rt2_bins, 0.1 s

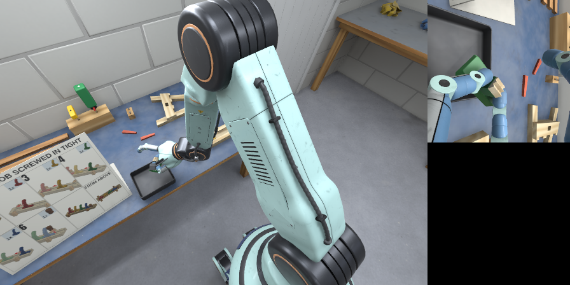R 467 176 127, 54 53 -65, 84 -37 39, 49, tips 0 -17 146, 54 31 147, -14 10 146. Base. Camera 34 173 760, 49 -30 -82, -51 -86 0

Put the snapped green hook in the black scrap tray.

0 128 138 122 128 128 132 194 128 128 128 128 128 128 128 128 128 128 128 128
